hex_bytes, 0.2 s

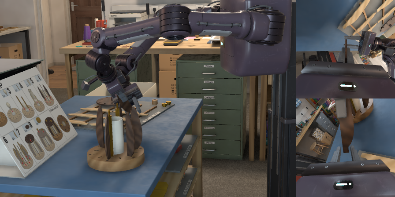R -72 494 1807, 29 47 -83, -89 45 -5, 31. L -105 421 1750, 35 76 55, -29 -47 83, 4. Base. Camera 574, -1 24 97, 100 4 0

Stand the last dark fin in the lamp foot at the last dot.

7FC7FE7A7800800800B8F8047FD7F6800800800FFF800800800
